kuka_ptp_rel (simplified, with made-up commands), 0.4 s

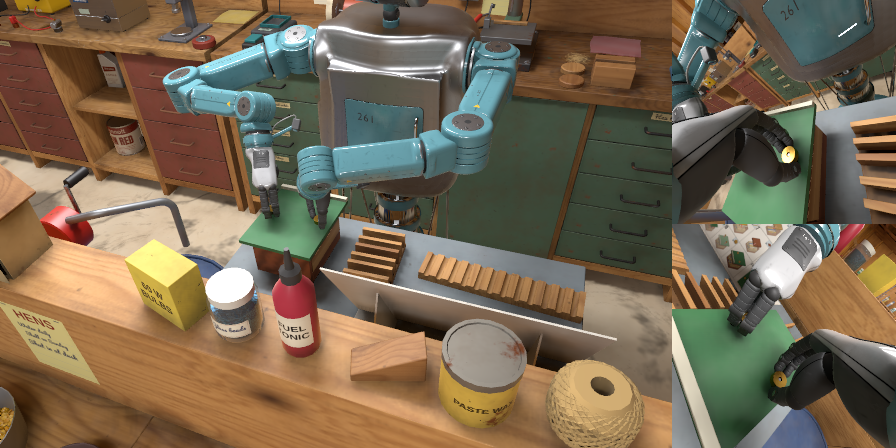R joints 78 57 -72 134 55 -75 52, 434 -165 120, 0 0 -100, 91 41 0, 24, tips 13 27 124, 24 65 125, 6 67 124. L joints 95 4 -89 66 123 -83 -81, 439 -50 119, 1 1 -100, 78 63 1, 25, tips 15 -27 124, 24 -67 125, 6 -67 125. Torso joints 295. Base. Camera 1220 353 835, -69 -32 -64, -37 93 -6

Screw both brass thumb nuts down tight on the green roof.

R: PTP_REL {A1 2.94, A2 1.25, A3 -1.61, A4 -14.21, A5 33.64, A6 11.89, A7 -59.17}
R: GRIP(26.7)
R: SET_thumb({thumb_x 0.9, thumb_y -1.0, thumb_z 0.1})
R: SET_index({index_x 0.0, index_y 1.7, index_z 0.0})
R: SET_middle({middle_x 0.0, middle_y 0.9, middle_z 0.5})
L: PTP_REL {A1 7.00, A2 12.15, A3 -9.69, A4 24.16, A5 -11.86, A6 31.08, A7 47.62}
L: GRIP(27.5)
L: SET_thumb({thumb_x -0.1, thumb_y 1.1, thumb_z 0.5})
